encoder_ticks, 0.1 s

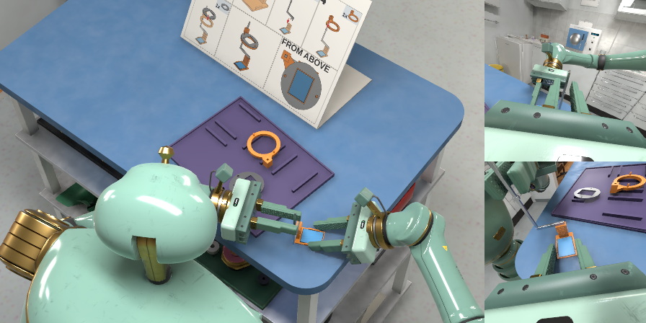R joints 67 51 -62 104 -79 76 -90, 458 -102 16, -21 84 -50, 97 24 1, 37. L joints 36 23 -43 132 -133 44 -26, 407 -70 112, 25 -97 -1, -97 -25 0, 20. Torso joints 230. Base. Camera -300 -412 1363, 50 32 -80, 50 -87 -3
2813,2628,1340,3230,1153,2909,1021,37,2454,2312,1555,3546,537,2550,1753,20,230,0,0,2048

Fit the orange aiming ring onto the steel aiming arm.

2812,2627,1340,3230,1153,2909,1021,26,2453,2316,1557,3549,541,2549,1752,20,230,0,0,2048
